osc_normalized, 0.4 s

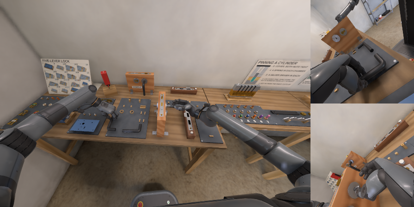R 587 -168 129, 16 99 -1, 95 -16 -25, 35, tips 17 22 123, 26 73 124, 6 73 124, -13 40 67. L 588 263 26, 0 -1 -100, 14 99 -1, 13, tips 16 -33 123, 25 -61 125, 6 -62 124, -13 -40 58. Base. Camera 132 -6 612, 70 -5 -71, -7 -100 0

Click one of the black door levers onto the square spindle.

[0.059, 0.097, 0.334, 0.209, -0.112, -0.293, 0.32, 0.000, 0.001, -0.002, -0.001, -0.010, 0.000, 0.000, -0.010, 0.000, 0.002, 0.000, 0.006, 0.099, -0.188, 0.358, -0.219, 0.015, 0.158, 1.00, 0.000, 0.000, 0.000, 0.000, 0.001, -0.007, 0.000, 0.000, 0.000, 0.000, -0.006, -0.003, 0.000, 0.000, 0.000]
